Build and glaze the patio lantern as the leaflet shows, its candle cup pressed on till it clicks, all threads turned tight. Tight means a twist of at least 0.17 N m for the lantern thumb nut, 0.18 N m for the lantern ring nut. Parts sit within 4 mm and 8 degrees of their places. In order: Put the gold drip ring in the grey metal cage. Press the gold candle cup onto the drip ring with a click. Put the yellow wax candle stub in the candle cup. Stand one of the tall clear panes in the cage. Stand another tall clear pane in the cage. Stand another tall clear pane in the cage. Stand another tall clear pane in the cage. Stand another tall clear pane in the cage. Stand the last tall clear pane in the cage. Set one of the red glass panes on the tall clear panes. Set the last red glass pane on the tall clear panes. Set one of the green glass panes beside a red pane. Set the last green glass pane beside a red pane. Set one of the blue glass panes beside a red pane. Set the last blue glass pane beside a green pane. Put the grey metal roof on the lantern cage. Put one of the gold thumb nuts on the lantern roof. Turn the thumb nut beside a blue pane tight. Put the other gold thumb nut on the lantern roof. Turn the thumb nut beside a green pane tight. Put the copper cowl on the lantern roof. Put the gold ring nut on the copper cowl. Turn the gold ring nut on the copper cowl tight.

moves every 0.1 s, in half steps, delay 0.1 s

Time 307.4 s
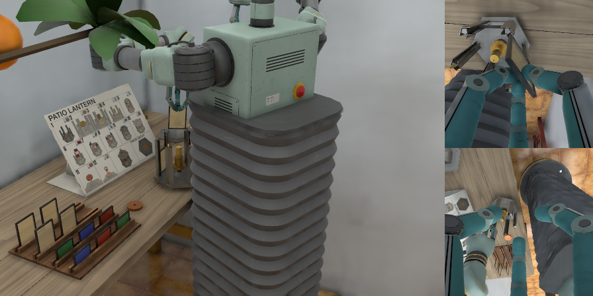C525 R519585670500600500540500408043t500470647i526515647m474515646e579551695 L464649650493600502485497599001t500512646i505496646m494496645e418589600

L498498496
L497498492
hold
hold
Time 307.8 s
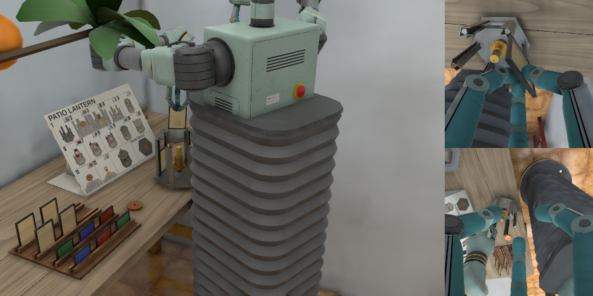C525 R519585670500600500540500408043t500470647i526515647m474515646e579551695 L463649650493600502485497599001t500512646i505496646m494496645e418589599

hold
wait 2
L500502496
L498506494
L500510494
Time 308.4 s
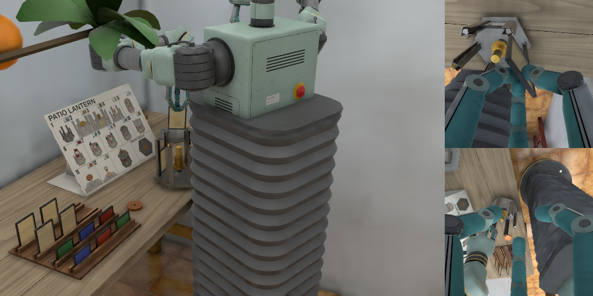C525 R519585670500600500540500408043t500470647i526515647m474515646e580551695 L463649649493600502485497599001t500512646i505496646m494496645e417589599

L502510494
L504508496
L504508496500500498500e500518498
L498508496500500494500
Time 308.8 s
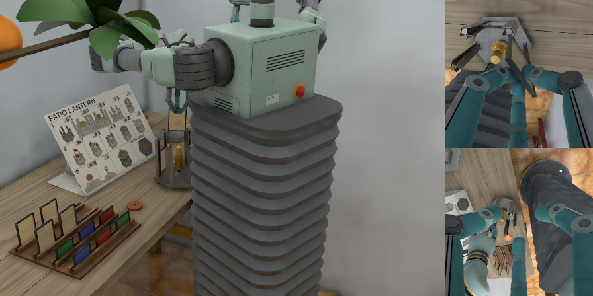C525 R519585670500600500540500408043t500470647i526515647m474515646e579551695 L463651649493600502485497599001t500512646i505496646m494496645e417591599

L494508496501500492500
L490510495503500490500
L490510495503500490500
L490508495
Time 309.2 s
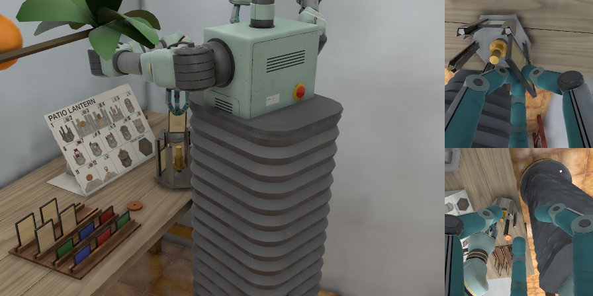C525 R519585670500600500540500408043t500470647i526515647m474515646e579551695 L463653649495600502485498599001t500512646i505496646m494496645e416594597

hold
L498500496500500498500
hold
hold
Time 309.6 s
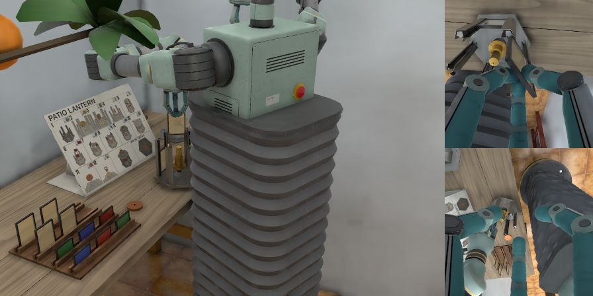C525 R519585670500600500540500408043t500470647i526515647m474515646e580551695 L462654649499600503485497599001t500512646i505496646m494496645e415595595

hold
hold
L500516496
L500538496
L500570496
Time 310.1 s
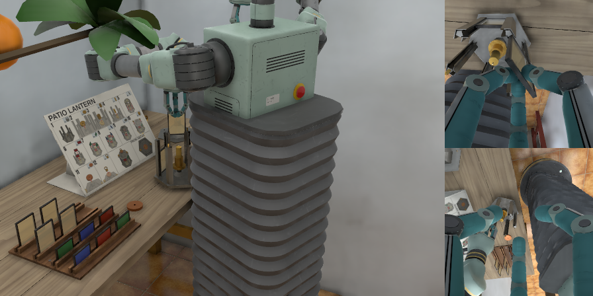C525 R519585670500600500540500408043t500470647i526515647m474515646e579551695 L462655649500600503485497599001t500512646i505496646m494496645e415596595

L500592498
L500606498
L500612496
L500604496
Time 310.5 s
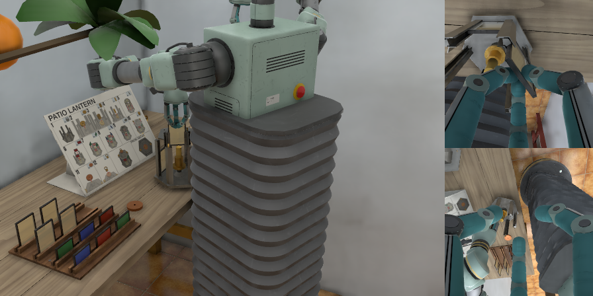C525 R519585670500600500540500408043t500470647i526515647m474515646e579551695 L462667649500600502485498599001t500512646i505496646m494496645e416604594

L500594496
L500572496
L500550496t500485492i482511486m517511487
L500528496t500495497i493504496m506504496
